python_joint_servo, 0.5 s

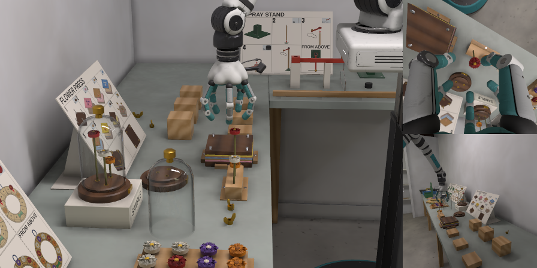R joints -35 36 105 0 39 -27, 492 299 202, 0 0 -100, 47 88 0, 84, tips 0 -56 147, 45 -15 147, 28 38 147, -27 38 147, -44 -14 147. Torso joints 864. Base. Camera 409 1856 730, 9 -93 -35, -100 -9 -1
arm.servo_j([-0.605, 0.624, 1.839, -0.004, 0.674, -0.469])
arm.gripper.move(0.084)
arm.move_thumb(0.000, -0.056, 0.147)
arm.move_index(0.045, -0.015, 0.147)
arm.move_middle(0.028, 0.038, 0.147)
arm.move_ring(-0.027, 0.038, 0.147)
arm.move_little(-0.044, -0.014, 0.147)
torso.move(0.864)
base.move(0.000, 0.000, 0.000)

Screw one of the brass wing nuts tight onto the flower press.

arm.servo_j([-0.761, 0.710, 1.613, -0.001, 0.812, -1.063])
arm.gripper.move(0.050)
arm.move_thumb(0.000, -0.035, 0.146)
arm.move_index(0.029, -0.009, 0.147)
arm.move_middle(0.018, 0.025, 0.147)
arm.move_ring(-0.018, 0.025, 0.147)
arm.move_little(-0.028, -0.009, 0.147)
